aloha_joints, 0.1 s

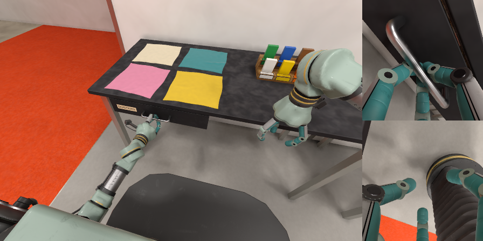R joints 77 41 -66 109 137 -137 -62, 473 -203 880, 0 0 -100, -100 1 0, 56, tips 0 -19 147, 39 22 146, -38 22 147. L joints 0 18 -8 103 -6 -26 -143, 579 274 716, 98 -1 -18, 18 0 98, 0, tips 0 7 145, 5 -3 146, -5 -3 146. Torso joints 266. Base. Head 14 49. Camera 102 19 1299, 64 16 -75, 25 -97 0
[-0.005, 0.307, -0.140, 1.796, -0.101, -0.451, -2.504, 0.00, 0.000, 0.007, 0.145, 0.005, -0.003, 0.146, -0.005, -0.003, 0.146, 1.347, 0.708, -1.159, 1.905, 2.383, -2.385, -1.088, 0.39, 0.000, -0.019, 0.147, 0.039, 0.022, 0.146, -0.038, 0.022, 0.147, 0.266, 0.000, 0.000, 0.000, 0.248, 0.849]

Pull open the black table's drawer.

[-0.036, 0.313, -0.135, 1.830, -0.102, -0.454, -2.500, 0.21, 0.000, -0.016, 0.130, -0.024, 0.014, 0.119, 0.023, 0.013, 0.119, 1.348, 0.710, -1.160, 1.909, 2.384, -2.384, -1.086, 0.40, 0.000, -0.019, 0.147, 0.039, 0.022, 0.146, -0.038, 0.022, 0.147, 0.267, 0.000, 0.000, 0.000, 0.248, 0.849]
